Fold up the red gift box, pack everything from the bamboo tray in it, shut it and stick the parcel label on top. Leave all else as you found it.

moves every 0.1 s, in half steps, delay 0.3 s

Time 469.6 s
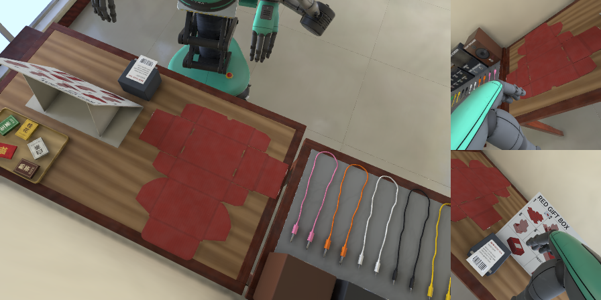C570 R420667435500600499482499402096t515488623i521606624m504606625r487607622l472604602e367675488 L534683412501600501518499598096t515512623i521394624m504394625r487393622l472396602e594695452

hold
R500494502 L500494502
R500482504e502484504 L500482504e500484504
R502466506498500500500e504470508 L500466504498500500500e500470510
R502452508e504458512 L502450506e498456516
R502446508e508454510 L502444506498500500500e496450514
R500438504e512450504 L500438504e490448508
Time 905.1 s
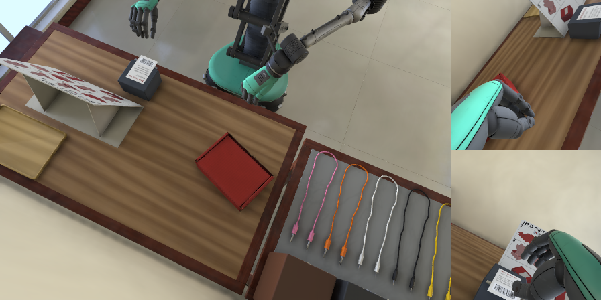C570 R437701437494566425472427438036t515521624i521572625m504573625r488573622l473576609e435666569 L530699373499599512584495553000t516455624i521446625m504452624r487449621l473447609e617647430

R502558488476498511500
R497544480482498506500
R491526474490500504500
R487514470496500502500
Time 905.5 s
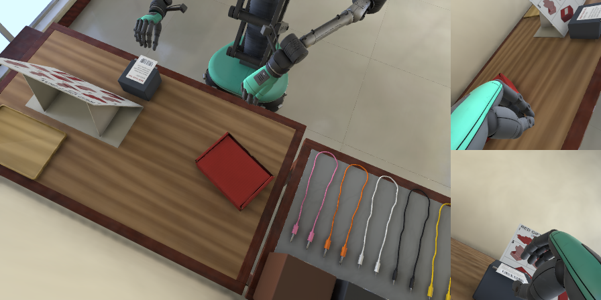C570 R436715436489549414479414454036t515521624i521572625m504573625r488573622l473576609e445686568 L529699373499599511584495553000t516455624i521446625m504452624r487449621l473447609e617647430

R485506468
R485504468
R489502476
hold
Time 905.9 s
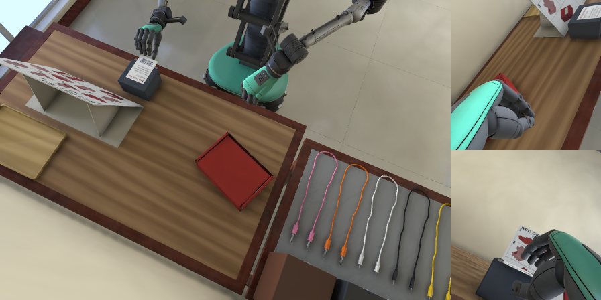C570 R434721430488541410483409461036t515521624i521572625m504573625r488573622l473576609e447692561 L529699373499599512584495553000t516455624i521446625m504452624r487449621l473447609e617647430

hold
hold
hold
Rt500503500i500496500m500496500r500496500l500495500
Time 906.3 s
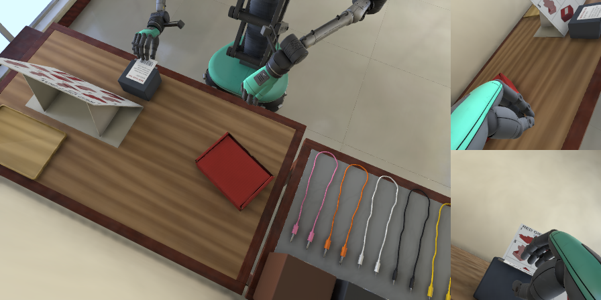C570 R433722426488541410482410461036t515521624i521572625m504573625r488573622l473576609e447693556 L529699373499599512584495553000t516455624i521446625m504452624r487449621l473447609e617647430

Rt500504500i500495500m500495500r500495500l500494500
Rt500504500i500495500r500495500
R500500500t500504500i500495500m500495500r500495500l500495500
Rt500503500i500495500m500495500r500495500l500495500
Rt500503500i500495500m500495500r500495500l500495500
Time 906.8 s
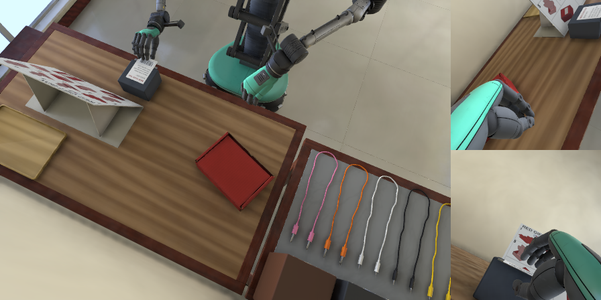C570 R433721426488541410482410461033t515522624i521571625m504571625r488571622l473573609e447693556 L529699373499599512584495553000t516455624i521446625m504452624r487449621l473447609e617647430

Rt500503500i500495500m500495500r500495500l500495500
Rt500504500i500495500m500495500r500495500l500496500
Rt500504500i500495500m500495500r500494500l500495500
Rt500504500i500495500m500495500r500494500l500496500
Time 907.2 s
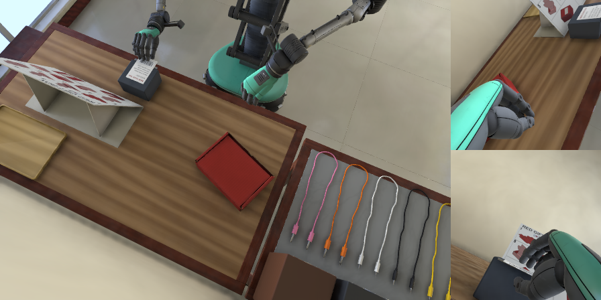C570 R433722426488541410482410461022t515527624i521564625m504564625r488565622l472567609e447693556 L529699373499599512584495553000t516455624i521446625m504452624r487449621l473447609e617647430

Rt500504500i500495500m500495500r500494500l500496500
Rt499504500i500494500m500495500r500494500l500496500
Rt499504500i500494500m500495500r500499499l500495500
Rt500504500m500500499r500500499l500495500
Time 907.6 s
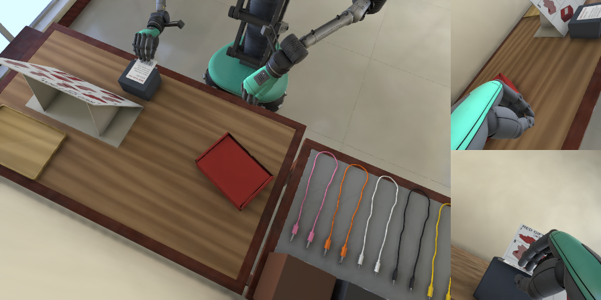C570 R433722426488541410482410461011t516531624i521557626m504558625r488557622l472560609e447693556 L529699373499599512584495553000t516455624i521446625m504452624r487449621l473447609e617647430

Rt500504500m500501499
Rt500505500
Rt500505500
Rt501504499i499493498m500499500r500499500l500496500
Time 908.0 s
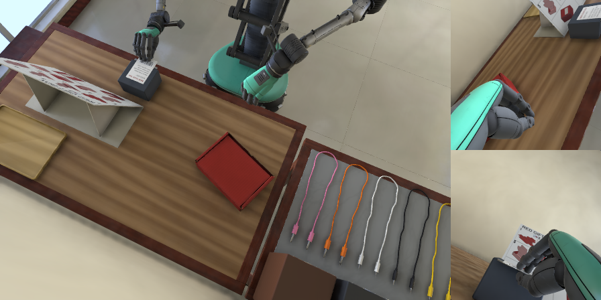C570 R433721426488541410483409461002t515536624i521552626m504554626r488555622l472555609e447693556 L530699373499599512584495553000t516455624i521446625m504452624r487449621l473447609e617647430

Rt501510496i499490496m500497499r500498499
Rt502516493i499487495m500495498r500497499
hold
Rt502516494i498487495
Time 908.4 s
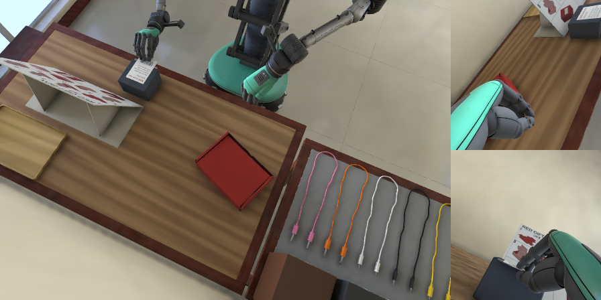C570 R433721426488541410483410461001t515538625i521552626m504556625r488555622l472552609e447693556 L529699373499599512584495553000t516455624i521446625m504452624r487449621l473447609e617647430

R500502500
hold
hold
hold
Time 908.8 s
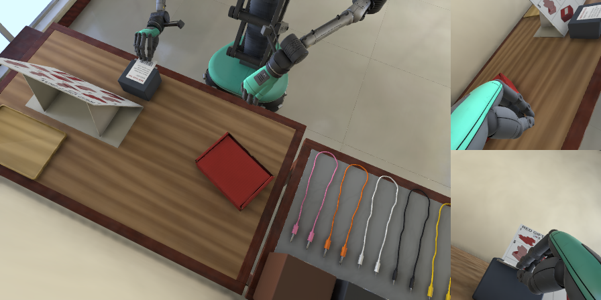C570 R433721426488541409483409462000t515540624i522551626m504554625r487554621l472549609e447693556 L530699373499599512584495553000t516455624i521446625m504452624r487449621l473447609e617647430

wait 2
R498488498
R496476496
R494464492
R494460490
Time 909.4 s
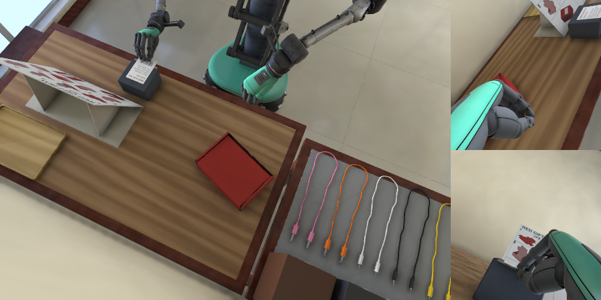C570 R433721426488541409483409462000t514539624i520551626m504554625r487554621l472549609e447693556 L530699373499599512584495553000t516455624i521446625m504452624r487449621l473447609e617647430

R494452490
R496448490
R498442492
R500436496
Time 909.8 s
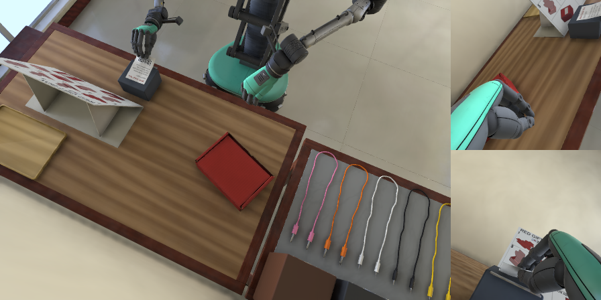C570 R432714424488541410482410461000t514540624i520550625m504553624r487553621l472549609e446692557 L529699373499599512584495553000t516455624i521446625m504452624r487449621l473447609e617647430

R504432508e499494520
R509426520
R513420534
R517420540
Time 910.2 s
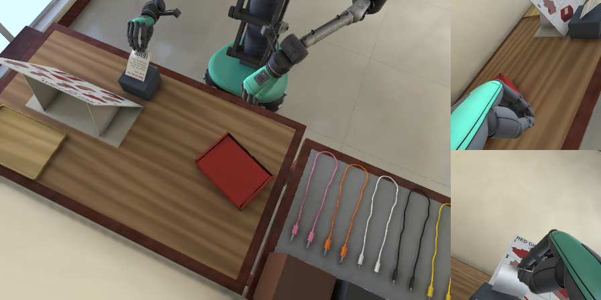C570 R431703423488541410482410461000t514540624i520550625m504553624r487553621l472549609e445690558 L529699373499599512584495553000t516455624i521446625m504452624r487449621l473447609e617647430

R515448530
hold
hold
R500500498
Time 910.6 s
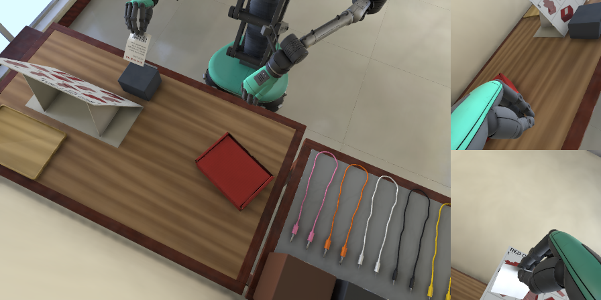C570 R434688430488541410483410461000t514540624i520550625m504553624r487553621l472549609e444686566 L529699373499599512584495553000t516455624i521446625m504452624r487449621l473447609e617647430

hold
hold
B501502499
B503507497
